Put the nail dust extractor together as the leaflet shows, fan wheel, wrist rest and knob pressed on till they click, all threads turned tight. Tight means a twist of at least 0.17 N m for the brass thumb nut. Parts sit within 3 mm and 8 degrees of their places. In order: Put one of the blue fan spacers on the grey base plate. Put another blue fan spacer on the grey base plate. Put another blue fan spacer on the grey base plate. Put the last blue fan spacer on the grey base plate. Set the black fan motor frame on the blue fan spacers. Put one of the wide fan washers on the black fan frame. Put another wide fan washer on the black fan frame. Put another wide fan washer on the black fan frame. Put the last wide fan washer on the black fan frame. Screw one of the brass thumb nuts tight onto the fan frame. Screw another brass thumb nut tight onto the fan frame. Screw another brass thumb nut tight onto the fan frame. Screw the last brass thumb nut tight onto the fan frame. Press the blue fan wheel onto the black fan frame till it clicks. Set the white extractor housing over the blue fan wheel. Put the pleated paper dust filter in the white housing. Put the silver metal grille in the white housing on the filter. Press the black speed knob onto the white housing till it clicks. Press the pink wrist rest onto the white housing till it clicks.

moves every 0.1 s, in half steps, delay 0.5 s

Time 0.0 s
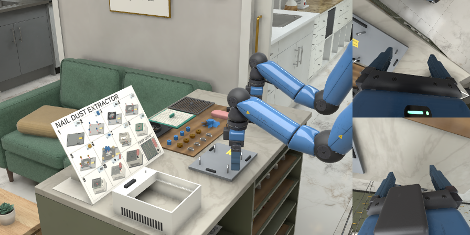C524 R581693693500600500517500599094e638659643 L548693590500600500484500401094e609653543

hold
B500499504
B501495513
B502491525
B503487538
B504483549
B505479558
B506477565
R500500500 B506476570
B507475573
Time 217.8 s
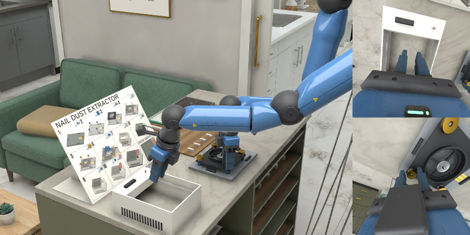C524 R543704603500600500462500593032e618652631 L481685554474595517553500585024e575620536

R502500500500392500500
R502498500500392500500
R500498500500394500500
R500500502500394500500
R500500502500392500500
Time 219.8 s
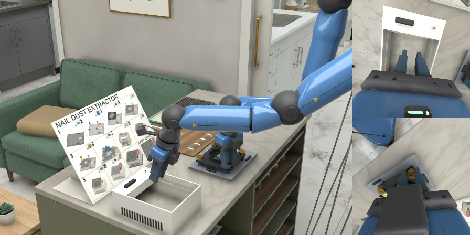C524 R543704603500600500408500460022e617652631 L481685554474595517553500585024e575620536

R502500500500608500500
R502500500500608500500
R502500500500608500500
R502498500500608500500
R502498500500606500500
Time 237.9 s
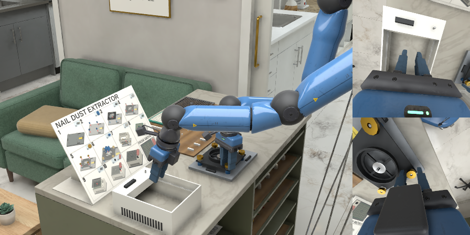C524 R543704603500600500555500416032e617652631 L481685554474595517553500585024e575620536

R493500603502468500500
R493502605502468500500
R491504605502470500500
R491504603502470500500
R493504603502468500500
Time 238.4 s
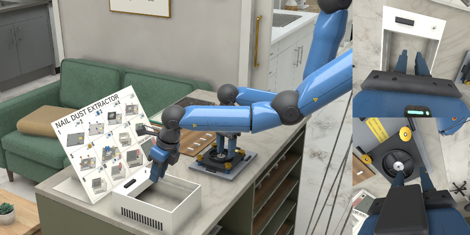C524 R541698620500600499570500429044e619652634 L481685554474595517553500585024e575620536

R491504603500468500500
R491506603500468500500
R491506603502470500500
R491506605502470500500
R491506605502468500500
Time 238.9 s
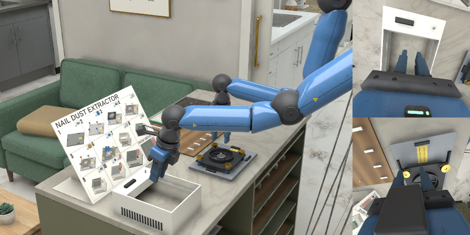C524 R539699649500600500588500453044e618652638 L481685554474595517553500585024e575620536

R491504603502468500500
R491504603502468502500
R491506603502470502500
R493506601502470500500
R493504585502474500500
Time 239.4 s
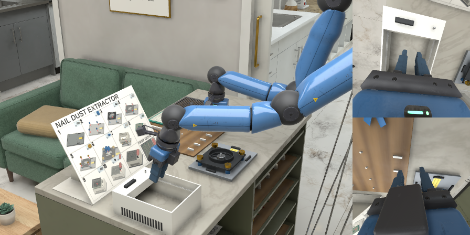C524 R537701678500600499598500481044e609650646 L481685554474595517553500585024e575620536

R494502565500480500500
R495500539500488500500
R500498518
hold
R500498500
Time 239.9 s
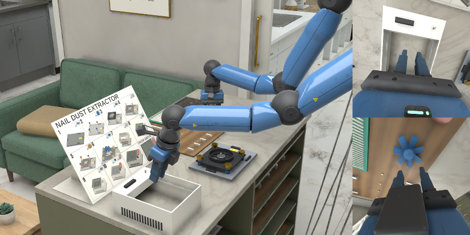C524 R534702706500600500599500510044e600644659 L481685554474595517553500585024e575620536

hold
hold
hold
R502516502
R504532504
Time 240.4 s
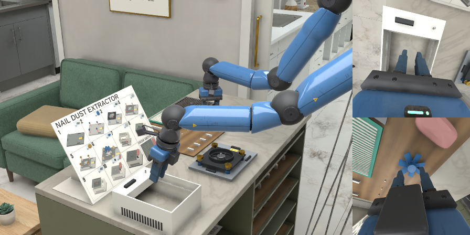C524 R534702711500600500599500515044e597642663 L481685554474595517553500585024e575620536

R504532504
R500526502
R500514500
hold
hold
R500500500500498500470
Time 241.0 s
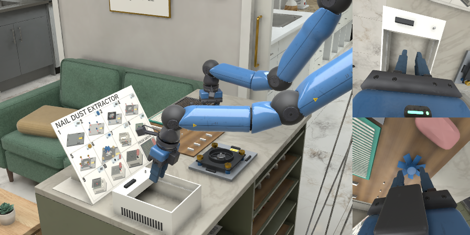C524 R534707712500600500599500515044e597642663 L481685554474595517553500585024e575620536

hold
R500498500
hold
hold
hold
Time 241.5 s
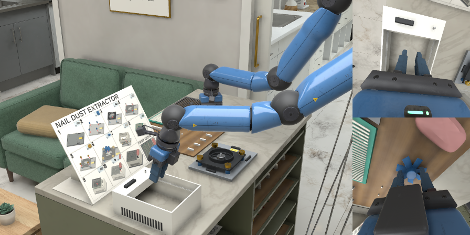C524 R534710712500600500599500516044e597642663 L481685554474595517553500585024e575620536

hold
hold
R500478500
R501458494
R503456470500494500500
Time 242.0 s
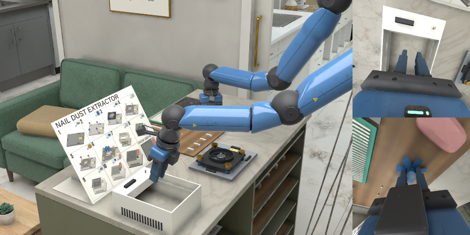C524 R534710712500600500599500516026e597642663 L481685554474595517553500585024e575620536

R503464442500486500500
R505474415500480500500
R505482399500478500500
R505488393500478500500
R505488393498480498500
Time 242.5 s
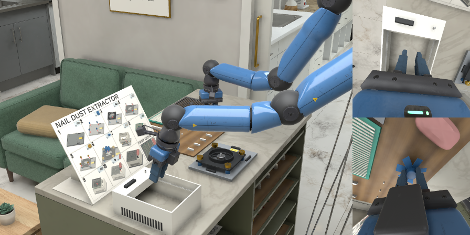C524 R535703709500600500598500518026e599643661 L481685554474595517553500585024e575620536

R505488393498480498500
R505488393498478500500
R505492391498478500500
R505494391500478500500
R505494391500478500500
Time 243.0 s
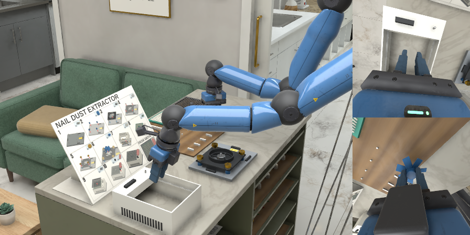C524 R536697682500600501593500537026e607649648 L481685554474595517553500585024e575620536

R505494391498478500500
R505498393498478498500
R503500395498480500500
R504500409498482500500
R504500427498486500500
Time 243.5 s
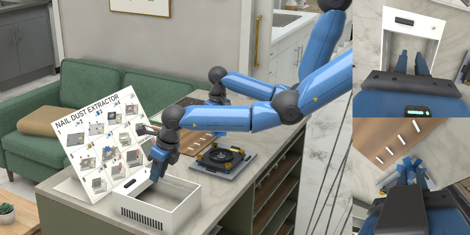C524 R537695652500600501583500556026e615651639 L481685554474595517553500585024e575620536

R500500456498492500500
R500500480500496500500
R499500492
R500500498
hold
